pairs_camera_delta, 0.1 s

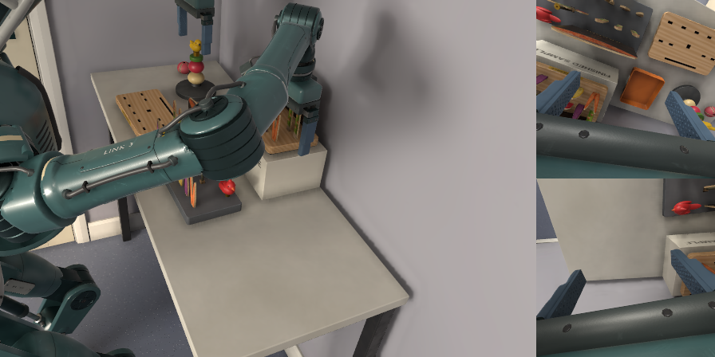R 32 -88 900, -10 78 62, -56 -56 61, 110. L -179 -336 1147, -10 78 62, -56 -56 61, 110. Base. Camera 783, 10 -78 -62

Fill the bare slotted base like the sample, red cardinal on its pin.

R: position x=-1 y=-1 z=+1 rotation rx=-0.1 ry=+0.0 rz=-0.1 | L: position x=-1 y=-1 z=+1 rotation rx=-0.1 ry=+0.0 rz=-0.1 | base forward=+9 left=-18 turn_left=+0.0
